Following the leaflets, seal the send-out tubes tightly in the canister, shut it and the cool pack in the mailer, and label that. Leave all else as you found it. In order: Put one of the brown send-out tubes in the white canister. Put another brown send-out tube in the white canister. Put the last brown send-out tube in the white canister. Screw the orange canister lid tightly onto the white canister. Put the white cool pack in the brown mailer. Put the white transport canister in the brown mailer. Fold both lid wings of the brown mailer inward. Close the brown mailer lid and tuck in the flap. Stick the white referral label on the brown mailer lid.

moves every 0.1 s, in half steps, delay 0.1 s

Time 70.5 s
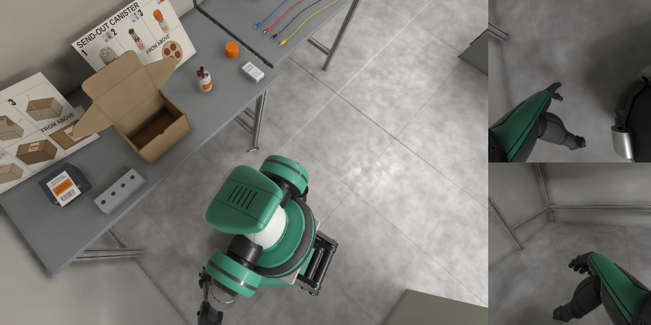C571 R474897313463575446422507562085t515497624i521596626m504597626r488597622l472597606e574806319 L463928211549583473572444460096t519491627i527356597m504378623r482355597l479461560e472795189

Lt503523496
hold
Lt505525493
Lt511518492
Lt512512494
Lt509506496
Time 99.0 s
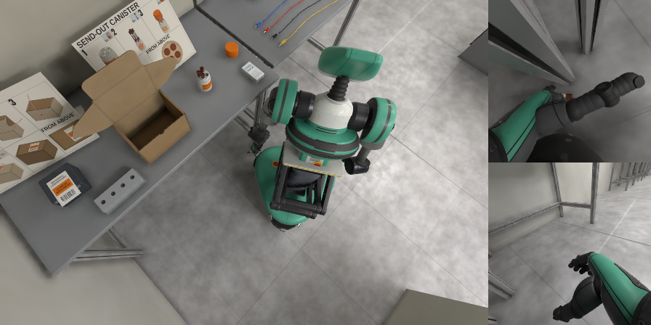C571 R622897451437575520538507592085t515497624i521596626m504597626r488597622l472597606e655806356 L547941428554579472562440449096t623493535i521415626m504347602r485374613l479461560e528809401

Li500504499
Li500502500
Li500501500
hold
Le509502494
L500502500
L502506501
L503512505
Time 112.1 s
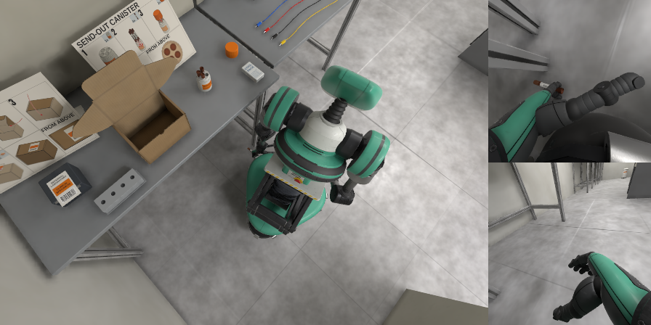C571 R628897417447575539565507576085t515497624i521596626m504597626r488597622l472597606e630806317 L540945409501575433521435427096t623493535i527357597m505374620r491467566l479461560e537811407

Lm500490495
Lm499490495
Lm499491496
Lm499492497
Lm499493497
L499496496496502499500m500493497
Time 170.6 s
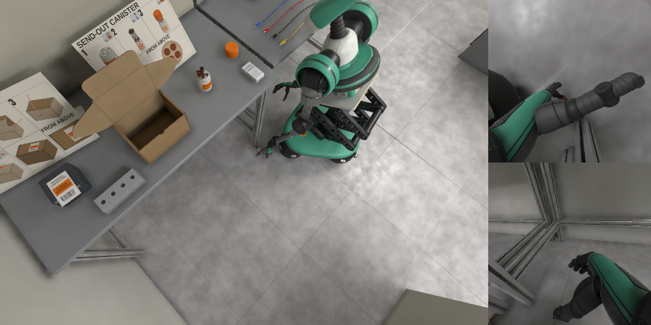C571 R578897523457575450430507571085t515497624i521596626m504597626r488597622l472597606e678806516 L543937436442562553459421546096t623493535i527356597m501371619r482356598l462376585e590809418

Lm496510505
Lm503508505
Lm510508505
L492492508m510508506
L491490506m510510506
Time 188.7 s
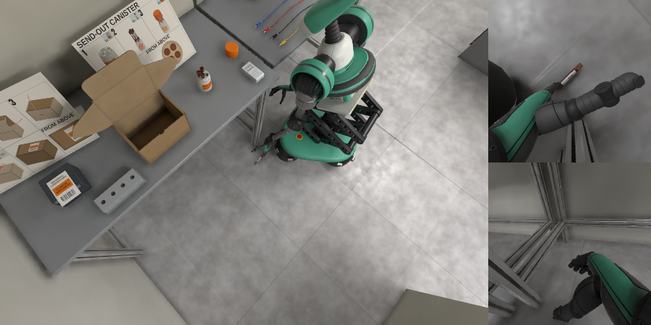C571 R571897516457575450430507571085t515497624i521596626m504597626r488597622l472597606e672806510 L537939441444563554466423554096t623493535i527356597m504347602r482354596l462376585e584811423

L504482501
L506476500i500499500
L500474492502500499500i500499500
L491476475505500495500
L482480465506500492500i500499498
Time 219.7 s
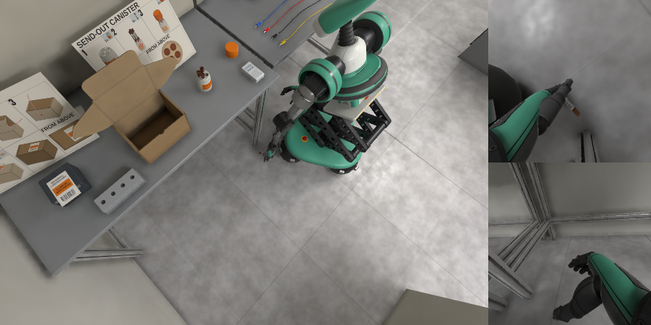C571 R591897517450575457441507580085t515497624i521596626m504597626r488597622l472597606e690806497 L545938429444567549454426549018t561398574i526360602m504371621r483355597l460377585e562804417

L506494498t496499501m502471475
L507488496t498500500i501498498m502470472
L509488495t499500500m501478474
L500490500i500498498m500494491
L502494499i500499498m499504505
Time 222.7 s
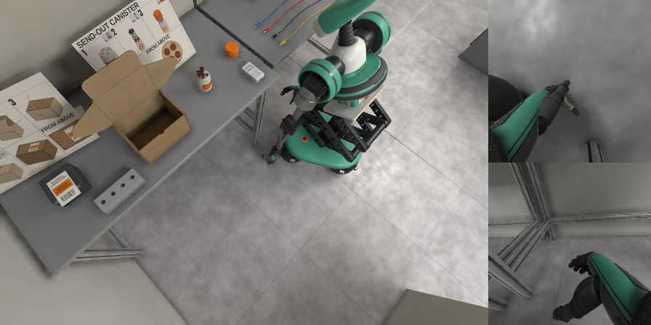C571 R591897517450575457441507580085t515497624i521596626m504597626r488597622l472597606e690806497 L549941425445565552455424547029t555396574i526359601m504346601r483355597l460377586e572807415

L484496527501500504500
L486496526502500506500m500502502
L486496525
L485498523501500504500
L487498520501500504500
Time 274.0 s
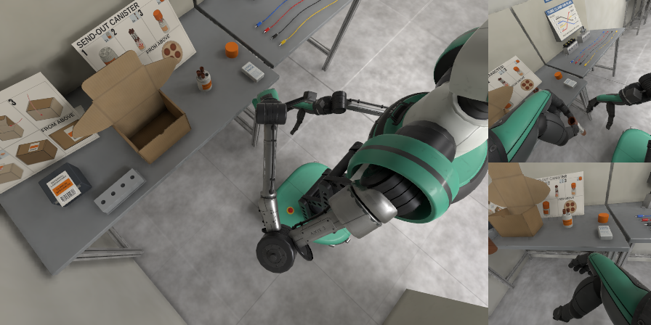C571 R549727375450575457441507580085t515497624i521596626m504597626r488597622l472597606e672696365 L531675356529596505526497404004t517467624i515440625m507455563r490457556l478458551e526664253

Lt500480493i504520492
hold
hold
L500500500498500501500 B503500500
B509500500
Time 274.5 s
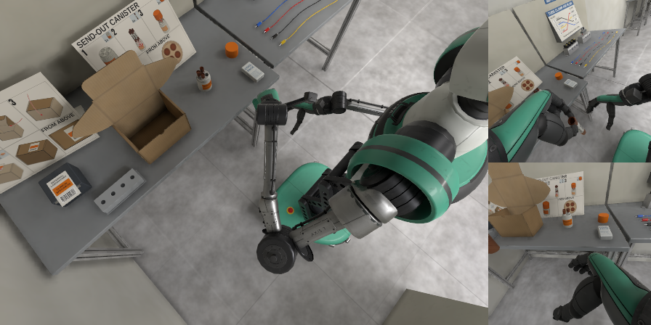C571 R549727375450575457441507580085t515497624i521596626m504597626r488597622l472597606e672696365 L531675356529596505526497404004t514466624i518440625m507455563r490457556l478458551e526664254

B516500500
Lt503481493 B522500500
B528501500
Lt504482494i501519492 B534501500
B538501500
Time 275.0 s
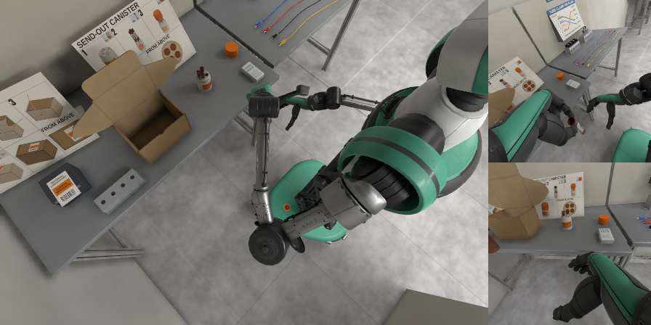C571 R542727381450575457441507580085t515497624i521596626m504597626r488597622l472597606e663696373 L524675363529596504526497404004t514466624i518440625m507455563r490457556l478458551e517663262

B542500499
B545500499
Lt503480493 B548500500
B549501500
B550501500
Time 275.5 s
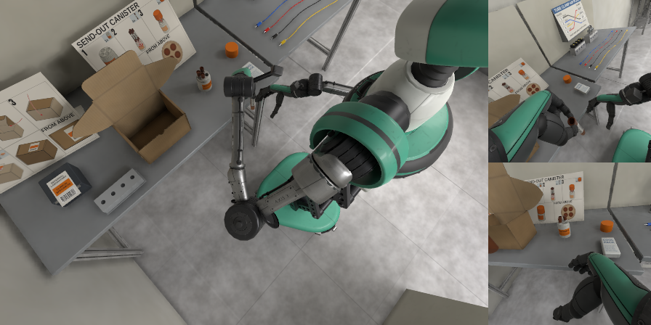C571 R526727397450575457441507580085t515497624i521596626m504597626r488597622l472597606e647696389 L508675378529596504526496404004t515467624i516440625m507455563r490457556l478458551e501663278

B549500499
B547500500
B544500500
B540501500
B536500499
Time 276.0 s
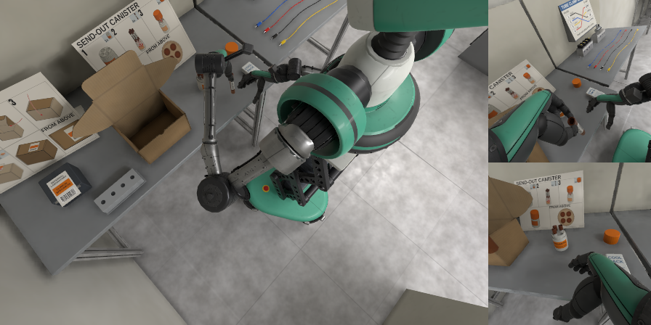C571 R509727413450575457441507580085t515497624i521596626m504597626r488597622l472597606e630696404 L491675395529596504526496404004t515467624i516440625m507455563r490457556l478458551e484663293

B531500500
B525500500
B519501500
B512500500
hold
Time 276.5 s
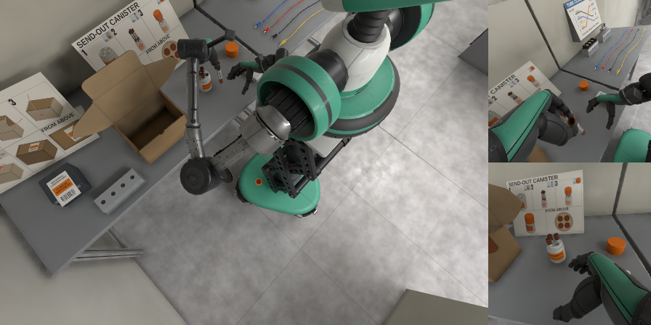C571 R499728422450575457441507580085t515497624i521596626m504597626r488597622l472597606e622696412 L481675404529596504526496404004t515467624i516440625m507455563r490457556l478458551e476663302

hold
hold
R492486517494496500500
R476474540485490500500
R452462569478482504500
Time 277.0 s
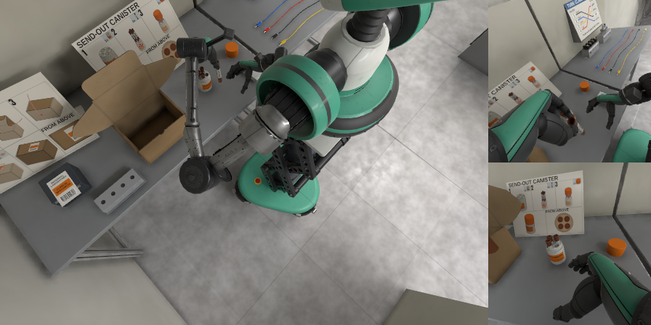C571 R498726424451574454439509579085t515497624i521596626m504597626r488597622l472597606e619696418 L481674404529596504526497404004t515467624i516440625m507455563r490457556l478458551e476663302

R438464583474476511500
R423480585475470523500e432476608
R418504580478468535500e420478571
R422528565481470538500e410484537
R430540548481476536500e401482516
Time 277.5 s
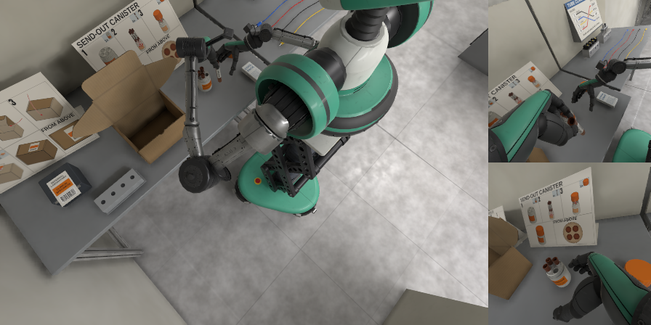C571 R483721440455557432423513562085t515497624i521596626m504597626r488597622l472597606e606692437 L481675404529596504526496404004t515467624i516440625m507455563r490457556l478458551e476663302

R440544524484482531500e401482502
R454536498486488525500
R470526481490494517500
R487512483
R497504495499500502500
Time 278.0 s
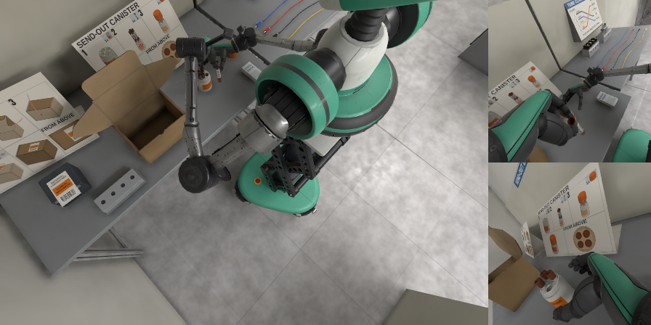C571 R469729443454534418413500548085t515497624i521596626m504597626r488597622l472597606e583688436 L481675404529596504526496404004t515467624i516440625m507455563r490457556l478458551e476664302

hold
R500500500
R499500498
R492510488
R485520475
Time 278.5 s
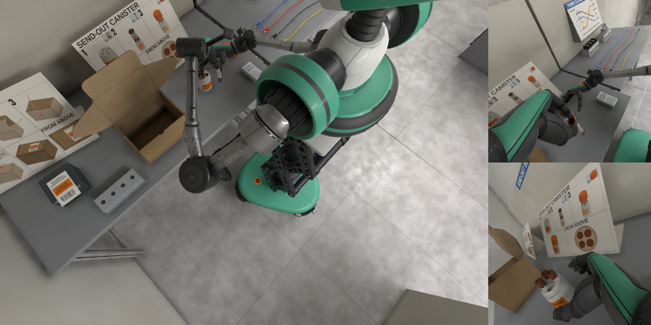C571 R469729443454534418413500548085t515497624i521596626m504597626r488597622l472597606e583688436 L481675404529596504526496404004t515467624i516440625m507455563r490457556l478458551e476664302

R479524462
R477522461
R477518461e480494487
R480514464e482494495
R487510476e491496498
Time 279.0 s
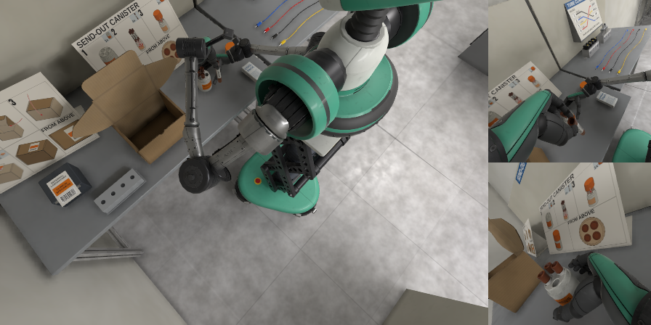C571 R464734435454534418412500548085t515497624i521596626m504597626r488597622l472597606e578687432 L481675404529596504526496404004t515467624i516440625m507455563r490457556l478458551e476664302

Re496498499
hold
hold
hold
Rt500505500i500497500m500496500r500495500l501485504
Rt500511500i500491500m500490500r500489500l501480504
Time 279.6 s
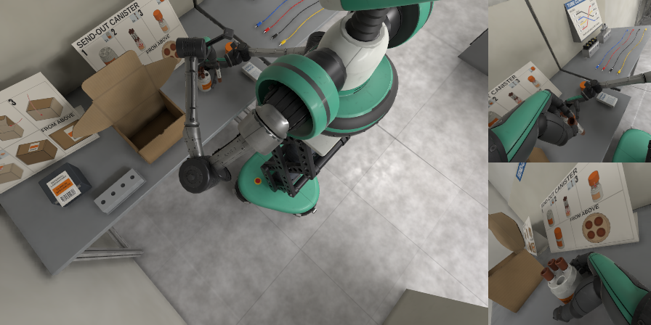C571 R463736432454534418413500548085t515497624i521596626m504597626r488597622l472597606e576687432 L481675404529596504526496404004t515467624i516440625m507455563r490457556l478458551e476663302

Rt500512500i500490500m500489500r500488500l500481502
Rt500511500i500491500m500488500r500488500l500489500
Rt500511500i500491500m500488500r500488500l500496500
Rt500498500i500490500m500488500r500488500l501500500
Ri500490500m500500499r500501500
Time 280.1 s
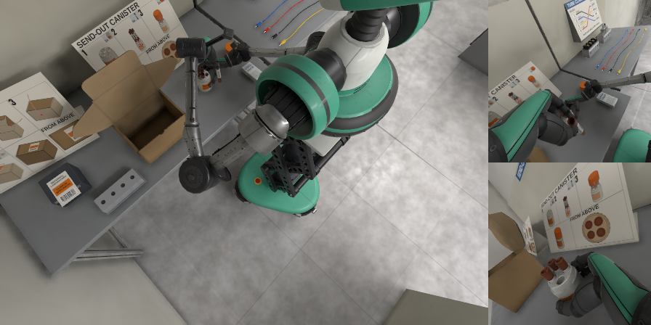C571 R463736432454534418413500548057t515510625i521581626m504581626r488580622l472575609e576687432 L481675404529596504526496404004t515467624i516440625m507455563r490457556l478458551e476663302

Rt500505500i500499499m500499499r500499500l500502500
Rt501523498i500496499m500499499r500499500
Rt502535494i500489497m500491498r500496499l499500500
Rt502536493i499484497m500489498r500495499l500499500 L497502513500502500500
Rt501535492i499481496m500485497r500494499 L492508539500504500500
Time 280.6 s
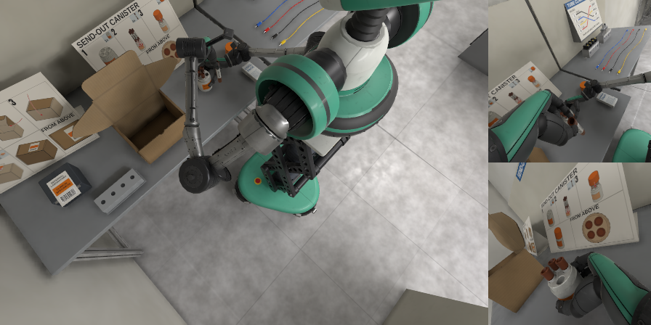C571 R463736432454534418413500548053t516512624i521578625m504580625r487580622l472576609e576687432 L481675404529596504526496404004t515467624i516440625m507455563r490457556l478458551e476664302

R500490500l500498500 L485512575501506502500
R501470502i500481496 L480512609499508502500
R501450502r501494499 L478510624499510502500
R503442503 L481510621501510504500
R512452505500498500500t500535492l500498500 L484520593501508504500
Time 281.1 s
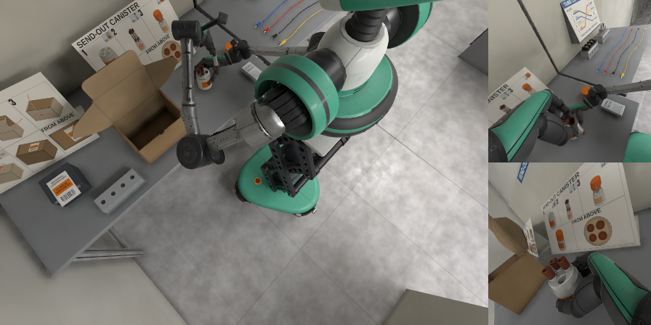C571 R462729432454534418413500549052t516512624i521578625m503579625r487579622l472574609e581688434 L476678426528596501519495402004t515467624i516440625m507455563r490457556l478458551e471668329

R525478514500494500500 L490536555
R537500521500492500500 L496540522502502501500
R541506528498492501500 L499526504
R535504524
R521502515
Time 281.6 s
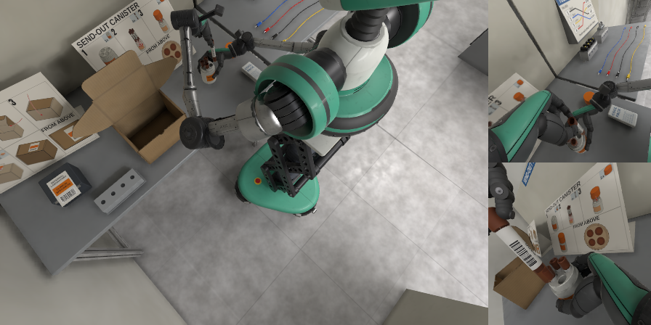C571 R469726436458534416411500545052t516512624i521578625m503579625r487579622l472573609e586689437 L475684437527596500516496401004t515467624i516440625m507455563r490457556l478458551e473669335

R507502504501498502500
hold
hold
hold
hold
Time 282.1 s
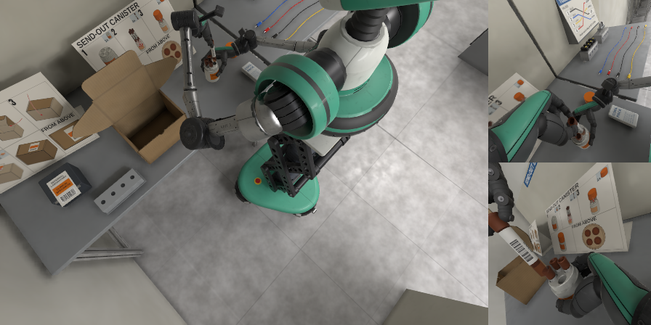C571 R471726438459534415410499544052t516512624i521578625m503579625r487579622l472573609e587689437 L474684437527596501516497401004t515467624i516440625m507455563r490457556l478458551e473669335

R500498500t499535492m501485497r501494499l501499500 L497500513
L494504522
L495512518
L498520507
L502524499
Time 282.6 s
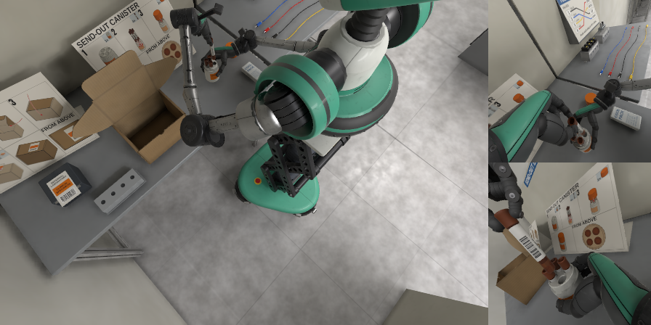C571 R471726438459534415410499544052t516512624i521578625m503579626r487579622l473574609e587689437 L473686440527596501516496401004t515467624i516440625m507455563r490457556l478458551e473670337

L501522498
L501514498
hold
hold
hold
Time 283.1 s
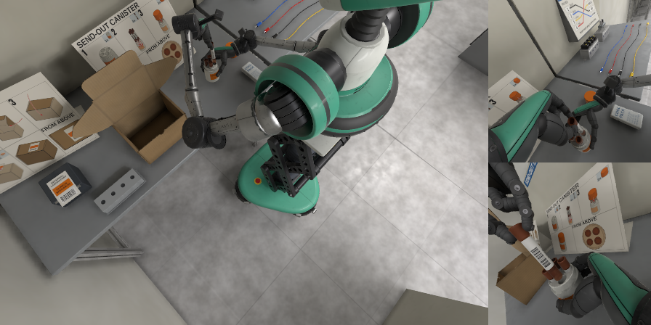C571 R471726438459534415410499544052t516512624i521578625m503579626r487579622l473574609e587689437 L474690440527596501516497401004t515467624i516440625m507455563r490457556l478458551e474671336

L498506501
L498514501
L500518500
Rt498535492i499482497m501485496l500499500 L500514500
L500510500
L500508500
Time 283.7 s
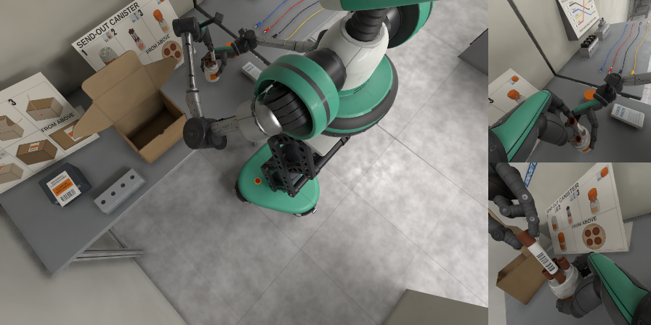C571 R471726438459534415410499544052t516512624i521577625m504579625r487579622l472574609e587689437 L473693440527596501516496401004t515467624i516440625m507455563r490457556l478458551e475671336

hold
hold
hold
L504520499
L505542497
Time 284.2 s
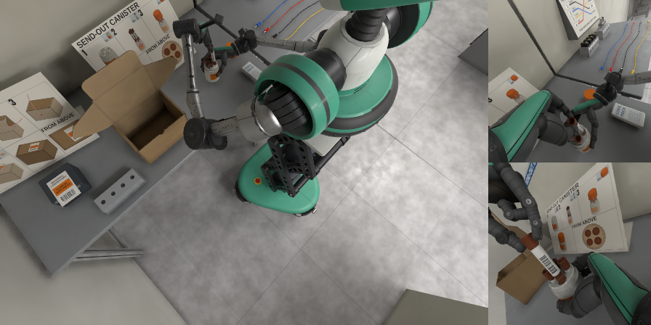C571 R471726438459534415410499544052t515511624i521577625m504579625r487580622l472574609e587689437 L473695440527596501516497401004t515467624i516440625m507455563r490457556l478458551e475672335

L505560497
L501560498
L501558498
L501550498
L501532498
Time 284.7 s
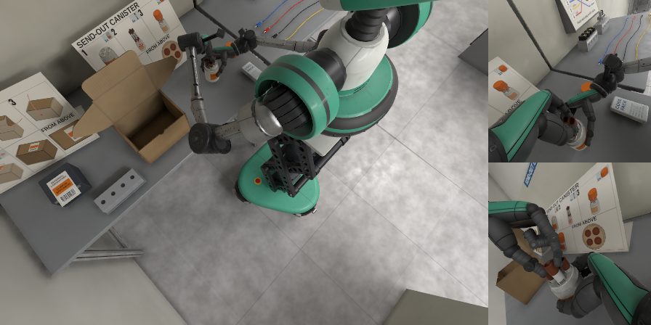C571 R471726438459534415410499544052t515511624i521577625m504579625r487580622l472574609e587689437 L474709439527596501516496401004t516467624i516440625m507455563r490457556l478458551e479676333

hold
hold
R500496500500500500500
hold
hold
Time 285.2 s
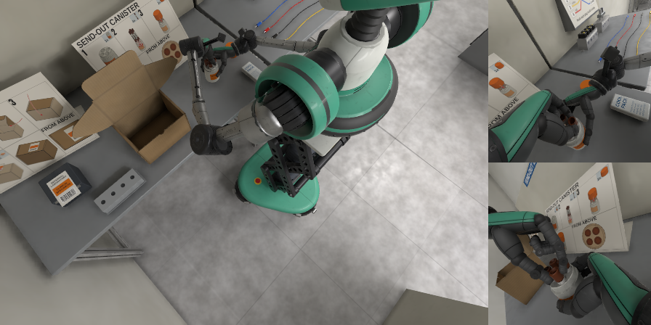C571 R471726438459534415410500544052t515511624i521577625m504579625r487580622l472574609e587689437 L474711439527596501516496401004t517467624i516440625m507455563r490457556l478458551e479676332

Lt501489497i502510497
Lt499500500i500501500
Rt501535492l499498500 Lt500501500i500499500
Lt500501500i500499500
Lt500502500i500498500
Rl500500499 Lt499503500i500498500
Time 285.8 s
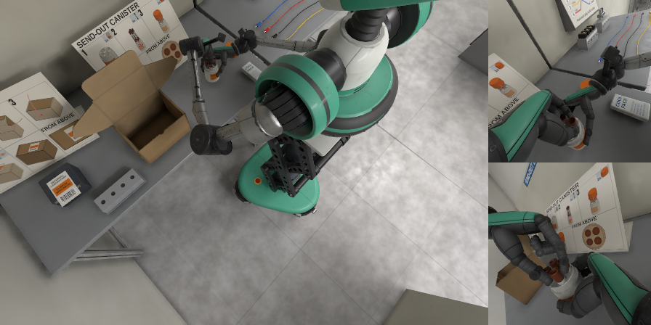C571 R471726438459534415410500544052t515511624i521577625m504579625r487580622l471573609e587689437 L474711439527596501516496401007t517469625i516438625m507455563r490457556l478458551e479676332

Lt498509500i499491500m500501504r500500503l501502502
Lt498509499i499493500r500501504l500501503
Lt499505499m500500506r500502507l501502506
Rl501500501 Lt499501500i500499500m499500506l500501504
L502492499m499500506r499500503
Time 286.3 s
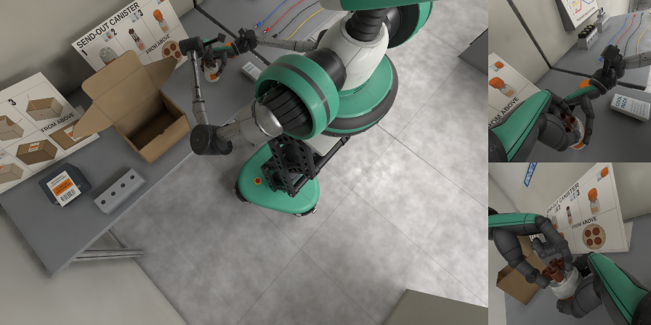C571 R471726438459534415410500544052t515511624i521577625m504579625r488580622l471574608e587689438 L474711439527596501516496401020t516478624i515430625m507456568r490459562l479460556e479676332

L502480499m500500502r500500502l500500502
Rl500498500 L500466500t500499500m500500502r500500502l501501502
L500454500m500500502l500500502
L500456500r500500502l500500501
Ll500500501
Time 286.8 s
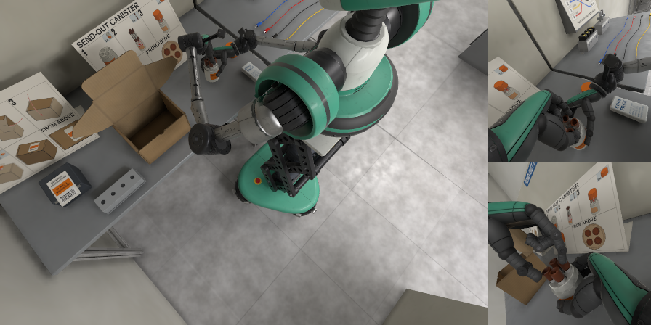C571 R471726438459534415410500544052t515511624i521577625m504579625r488580622l472573609e587689438 L474704439527596501516497401019t515477625i515429625m506457573r490459565l478461559e477674333

hold
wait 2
Lt500501500i500498500m500500501
Lt500508501i501490502m499499510
Lt500521501i503480502m498487534
Lt500529500i507472500m498456548
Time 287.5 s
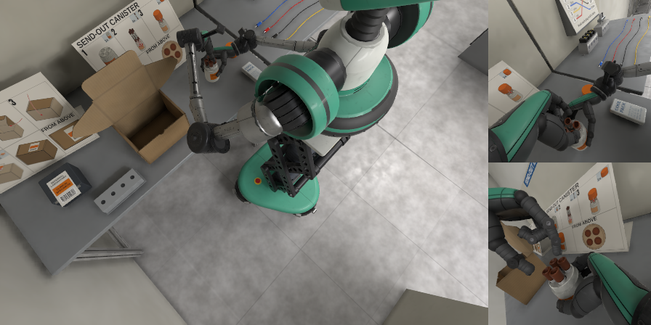C571 R471726438459534415410500544052t515511624i521577625m504579625r488580622l472573609e587689437 L474702439527596501516496401027t515481625i516422627m506457580r490459566l478461560e477674333

Lt500527497i504478497m500442538
Lt500516497i505486497m502457516
Lm502477501
Lm501490499
Li501499500
